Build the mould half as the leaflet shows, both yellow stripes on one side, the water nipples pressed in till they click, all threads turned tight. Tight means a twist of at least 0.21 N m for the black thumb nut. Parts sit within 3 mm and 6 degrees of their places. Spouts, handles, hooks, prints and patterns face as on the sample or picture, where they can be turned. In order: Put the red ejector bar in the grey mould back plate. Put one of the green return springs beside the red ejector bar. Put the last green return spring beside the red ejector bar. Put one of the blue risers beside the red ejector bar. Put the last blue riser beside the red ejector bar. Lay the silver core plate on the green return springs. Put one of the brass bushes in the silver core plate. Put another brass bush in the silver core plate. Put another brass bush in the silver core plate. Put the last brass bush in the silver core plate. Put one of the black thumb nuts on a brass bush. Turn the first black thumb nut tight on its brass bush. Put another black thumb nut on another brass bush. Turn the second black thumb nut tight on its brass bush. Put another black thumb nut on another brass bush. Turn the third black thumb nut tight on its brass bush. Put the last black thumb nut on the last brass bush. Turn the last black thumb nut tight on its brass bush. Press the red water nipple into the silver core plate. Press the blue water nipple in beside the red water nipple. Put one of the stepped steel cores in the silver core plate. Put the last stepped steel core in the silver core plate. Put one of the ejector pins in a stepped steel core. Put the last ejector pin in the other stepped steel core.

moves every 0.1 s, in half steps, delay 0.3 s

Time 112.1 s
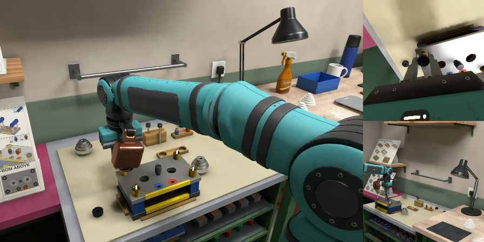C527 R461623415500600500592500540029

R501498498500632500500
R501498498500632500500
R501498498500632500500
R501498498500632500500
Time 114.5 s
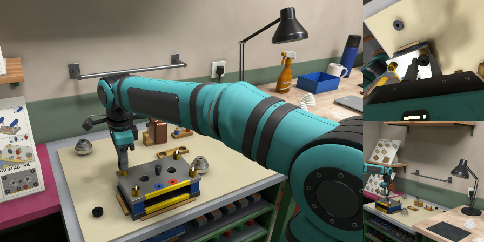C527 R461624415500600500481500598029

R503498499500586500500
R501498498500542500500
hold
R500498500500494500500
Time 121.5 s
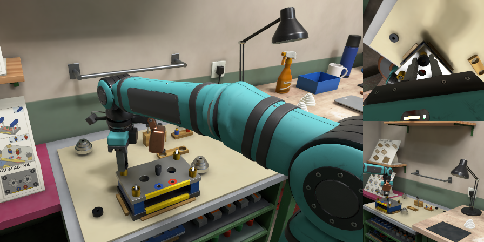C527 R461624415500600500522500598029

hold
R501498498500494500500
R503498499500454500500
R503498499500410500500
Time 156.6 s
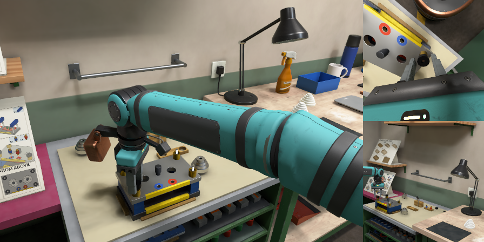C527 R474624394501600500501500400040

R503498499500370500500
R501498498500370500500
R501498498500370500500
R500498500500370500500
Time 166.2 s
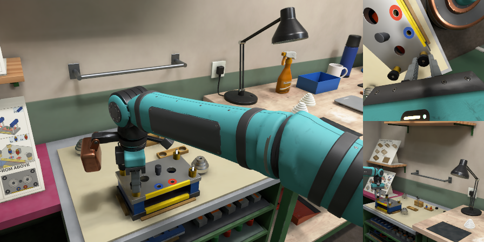C527 R474624394500600500500500400027

R501500498500632500500
R501500498500632500500
R501500498500632500500
R501500498500632500500
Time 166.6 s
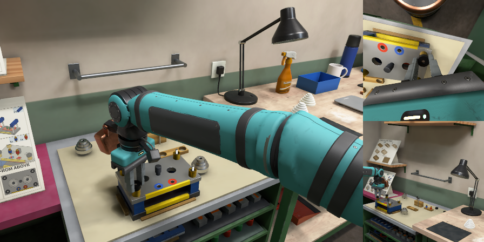C527 R474624394500600500426500433027

R501500498500630500500
R501500498500630500500
R501500498500632500500
R501500498500632500500
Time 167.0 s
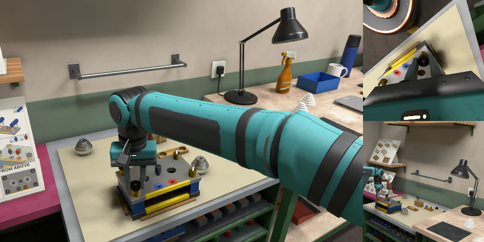C527 R474624394500600500400500509027

R501500498500632500500
R501500498500632500500
R501500498500632500500
R501500498500632500500
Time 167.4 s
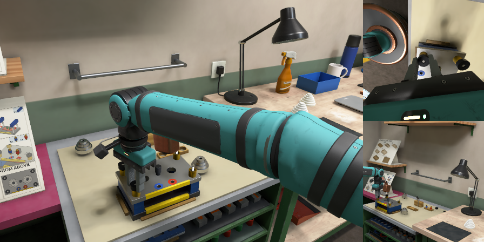C527 R474625394500600500439500579027

R501500498500632500500
R501500498500624500513
R501500498500586500500
hold
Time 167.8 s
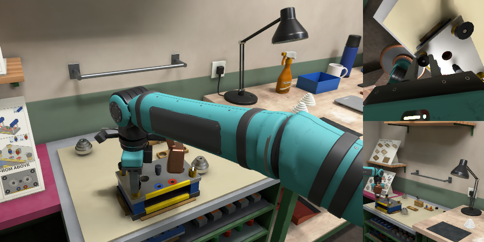C527 R474625394499600500517500598027

hold
R503496499500494500500
R503496499500454500500
R501498498500410500500
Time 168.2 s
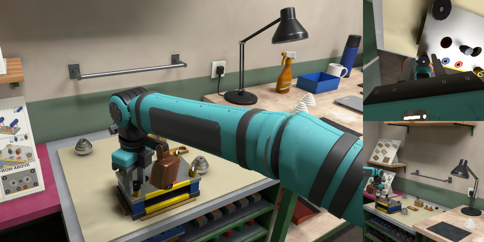C527 R473625393500600500553500585040

R501498498500380500500
R501498498500372500500
R503498499500370500500
R503498499500370500500
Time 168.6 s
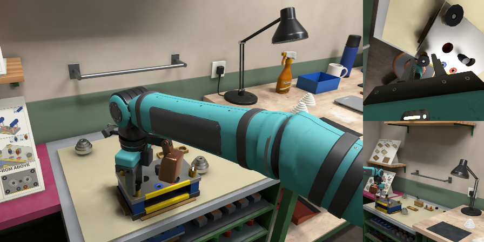C527 R474625393500600500511500599040

R503498499500370500500
R501498498502370501500
R501498498502368501500
R501498498502368501500
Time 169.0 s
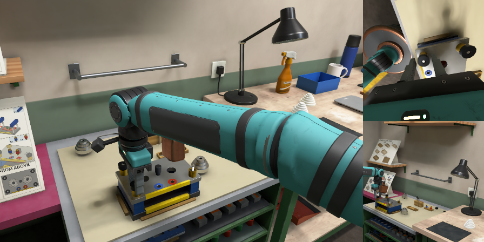C527 R474625394500600499435501576040

R503498499500370500500
R503498499500370500500
R503498499500370500500
R501498498499370502500
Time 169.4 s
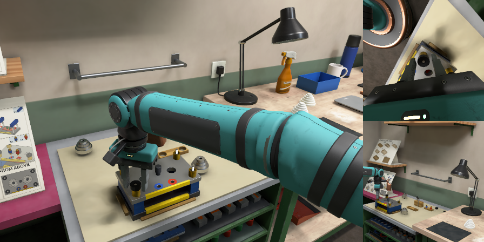C527 R474625393500600500400500504040

R501498498499370502500
R500498500500370500500
R502498501500370500500
R503498499500370500500
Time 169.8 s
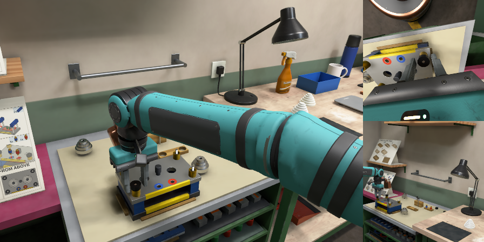C527 R474625393500600500429500430040

R503498499499370502500
R501498498499370502500
R500498500500370500500
R501498498500370500500
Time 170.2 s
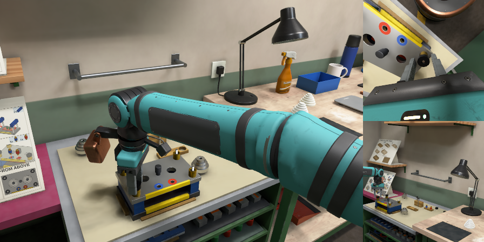C527 R474625393500600500503500400040

R501498498500370500500
R501498498500376500500
R501498498500406500500
R503498499500442500460
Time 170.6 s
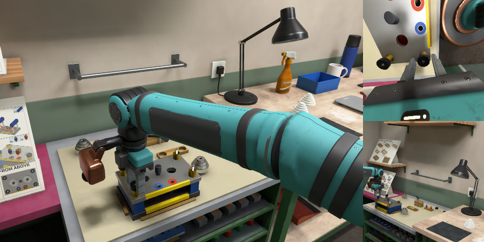C527 R474625393500600501575500434040

R503498499498474499500
R503498499500490500500
hold
hold
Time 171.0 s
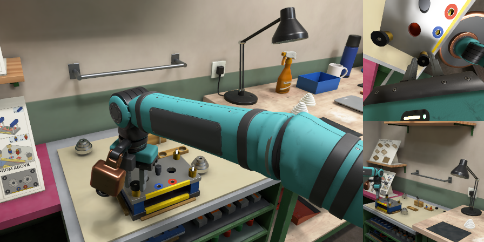C527 R474625393500600500596501473027

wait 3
R503498499500546500500
R503498499500592500500
R503498499500626500500
R503498499500634500500
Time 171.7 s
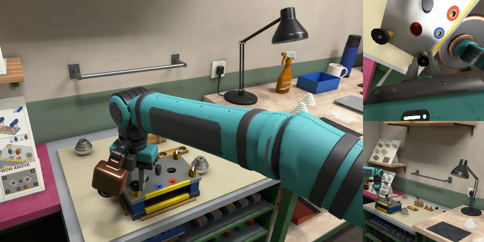C527 R474625393500600500596501474027

R503498499500634500500
R503498499500634500500
R503498499500634500500
R501498498500636500500
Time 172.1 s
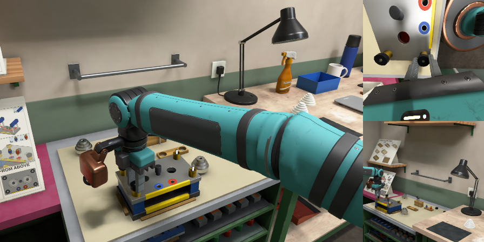C527 R474625394500600501553501415027

R501498498500636500500
R501498498500632500500
R501498498500614500500
R501498498500594500500
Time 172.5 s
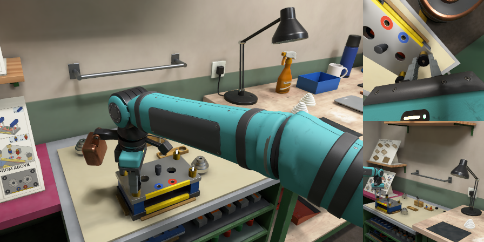C527 R474625394500600500473500404027

R501498498500582500500
R501498498500578500500
R501498498500578500500
R501498498500578500500
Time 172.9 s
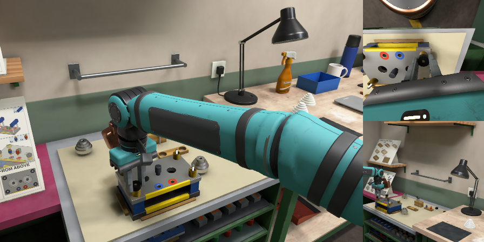C527 R474625394500600500417500444027

R501498498500578500500
R501498498500576500500
R501498498500576500500
R501498498500574500500
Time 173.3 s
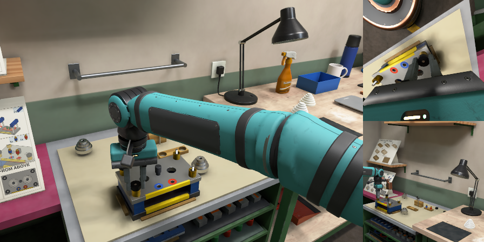C527 R474625394500600500401500489027

R501498498500560500500
R501498498500494500500
hold
hold
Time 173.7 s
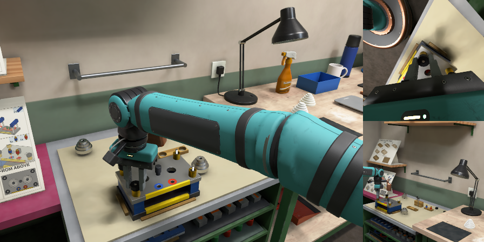C527 R474625394500600500406500535027

R501498498500494500500
hold
hold
R501498498500510500500
